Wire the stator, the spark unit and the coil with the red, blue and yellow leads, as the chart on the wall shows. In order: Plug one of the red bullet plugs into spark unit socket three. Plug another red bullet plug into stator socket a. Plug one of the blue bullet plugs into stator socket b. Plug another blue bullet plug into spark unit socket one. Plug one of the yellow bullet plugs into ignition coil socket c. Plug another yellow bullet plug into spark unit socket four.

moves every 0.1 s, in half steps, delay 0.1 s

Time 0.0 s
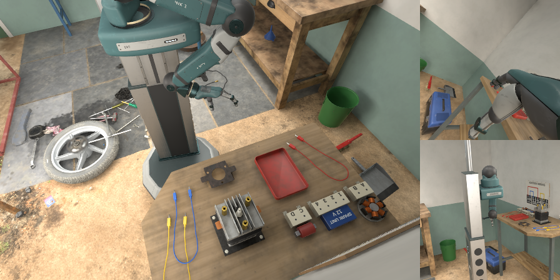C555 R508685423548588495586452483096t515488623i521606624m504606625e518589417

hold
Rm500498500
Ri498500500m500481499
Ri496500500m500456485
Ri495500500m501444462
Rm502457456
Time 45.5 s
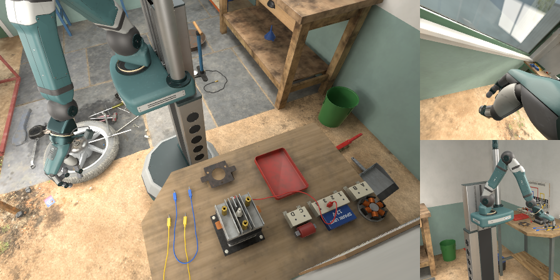C555 R384667329510598486445494416012t515527625i516566625m506544574e406538399

B500500446
B500500452
R502500500 B500500458
B500500464
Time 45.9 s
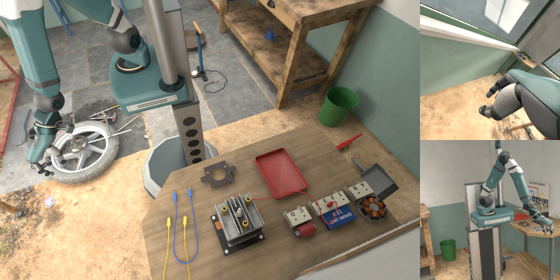C555 R364667341508598484431494428012t515527625i516566625m506544574e399538405

B500500470
B500500476
B500500482
B500500489
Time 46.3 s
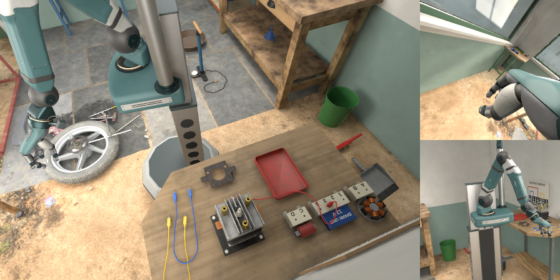C555 R355667347506598484425494434012t515527625i516566625m506544574e395538408

hold
B495500504
B487500512
R504498500 B477500520
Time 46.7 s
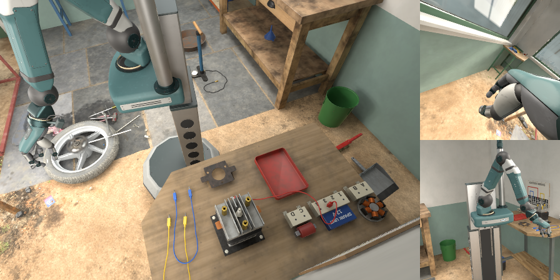C555 R356667348507598484425494435012t515527625i516566625m506544574e395538409

B467499528
R504498500 B459499535
B452498540
B446498545
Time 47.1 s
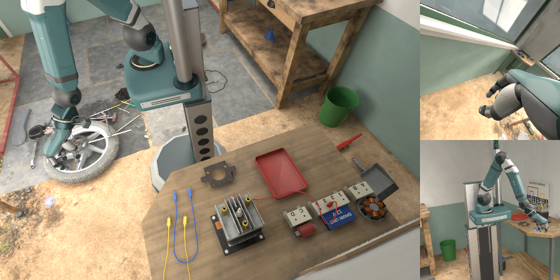C555 R381667344508598484431494428012t515527625i516566625m506544574e412538409

B441497549
B436497553
B433497555
B432496556
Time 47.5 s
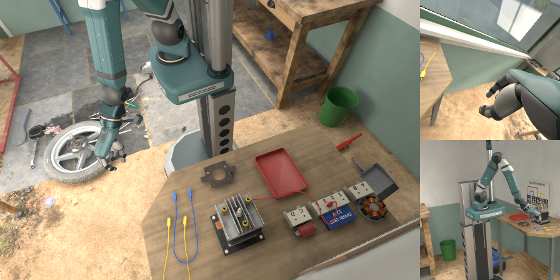C555 R423667344510598486443494418012t515527625i516566625m506544574e442538412

R500500500500498500500 B432496557
B434496554
R500498500500500500500 B437497551
R498500500 B441497548
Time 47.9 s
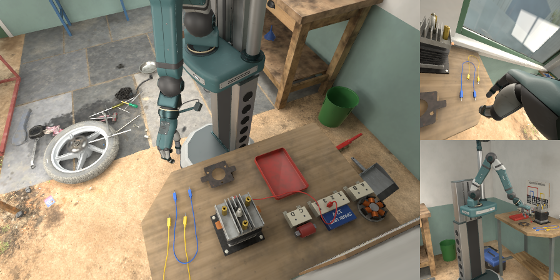C555 R465667349512599488457494410012t515527625i516566625m506544574e477538422

B446497544
B453498539
R498500500 B461498531
B469499526
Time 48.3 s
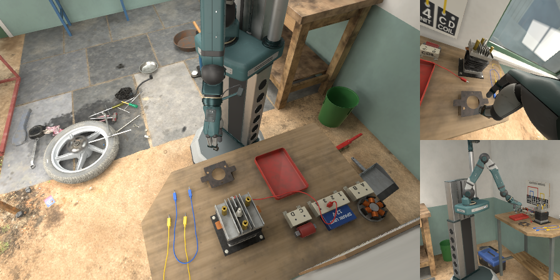C555 R501667360513599490470494405012t515527625i516566625m506544574e503538433

B477499518
R498500500 B486499510
hold
hold
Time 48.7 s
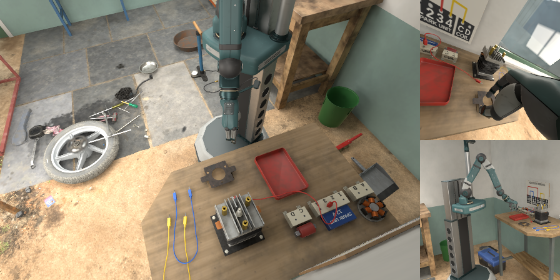C555 R516667367514599490476494403012t515527625i516566625m506544574e514538440

hold
hold
hold
hold
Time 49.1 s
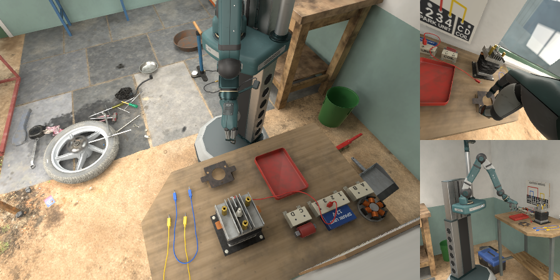C555 R516667367514599490476494403012t515527625i516566625m506544574e514538440

hold
R499512480500504498500 B500500500
R497528458500508494500
R496544434499512490500
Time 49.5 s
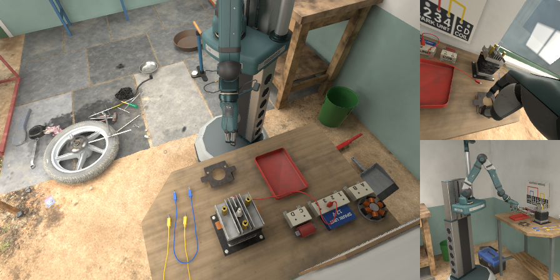C555 R516669364515598490474494404012t515527625i516566625m506544574e514539438

R495552420499514488500
R494560408499516486500
R494564402497516486500
R494560408497516486500
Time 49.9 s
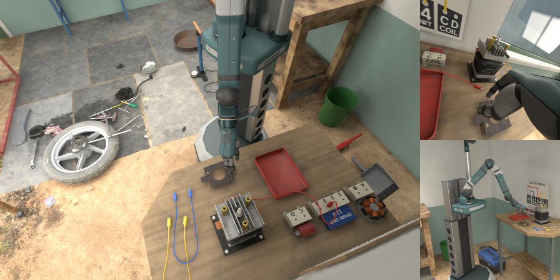C555 R516681346523596488463498407012t515527625i516566625m506544574e513551423

R495552422497514488500
R494538442497510492500
R495526460498508494500
R497512480
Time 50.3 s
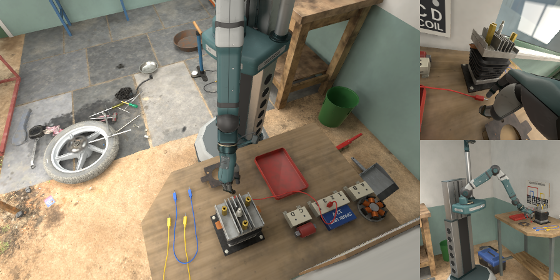C555 R515690331529594485455500411012t515527625i516566625m506544574e512565411

hold
hold
hold
R505508492
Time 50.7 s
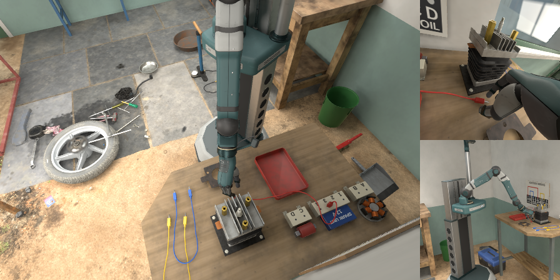C555 R515692329530594484453500411012t515527625i516566625m506544574e512568409

R511516483500498500500
R511522481
R509526483500498500500
R507524488
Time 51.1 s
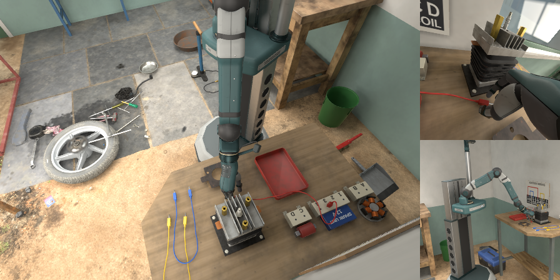C555 R517696325531594485455500411012t515527625i516566625m506544574e513571407

R504518496
R500510500
R500506502
R500506500
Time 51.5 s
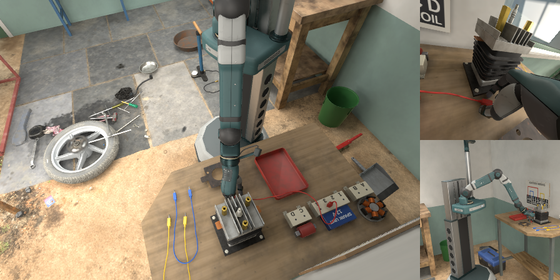C555 R518698324531594485455500411012t516527624i516566625m506544574e513575405

hold
Rt500505500i500496500
R500504500
Ri500496500
Rt500506500i500495500
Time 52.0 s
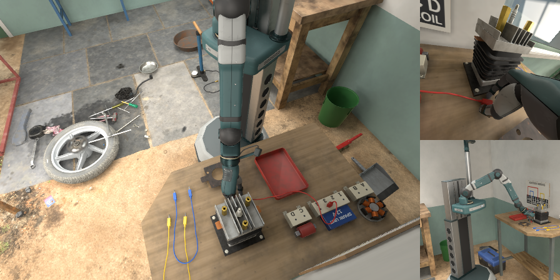C555 R518698324531594485455500411009t516529625i516563625m506543574e513575405

hold
R498504500t499506499i500495500
Rt499507499i500495500
Rt499507499i501495500
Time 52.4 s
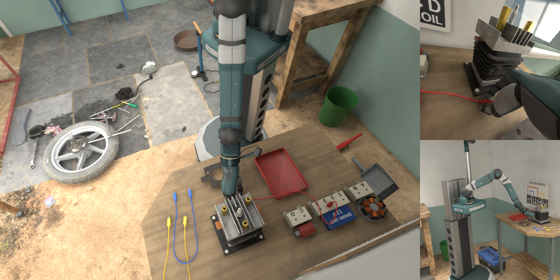C555 R518698324531594485455500411003t516532625i516558626m506543574e513575405

Rt500505499i501496499
Rt500514495i502488495m500500498
Rt501522491i503480490m500500497
Rt501524490i504479490m500500497
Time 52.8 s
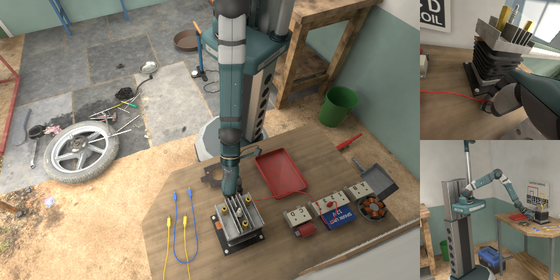C555 R518698324531594485455500411000t516534625i516556625m506544573e513575405

Rt501524491i502479490m500500497
Ri500479490m500500497
Rt502523491m500500497
R500492502m500500497
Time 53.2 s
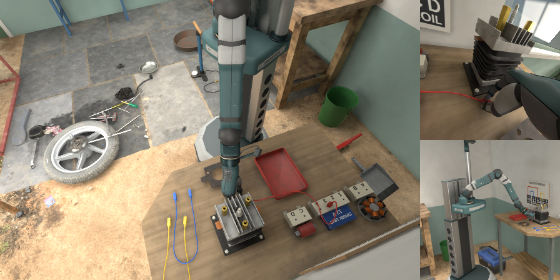C555 R518698324531594485455500411000t516535624i517555625m506544570e513575405

R502474502
R511454511500498500500t501518494i503484494m500500497
R530446530500494500500t500510497i501491497m500500497
R551452547500490500500m500500497
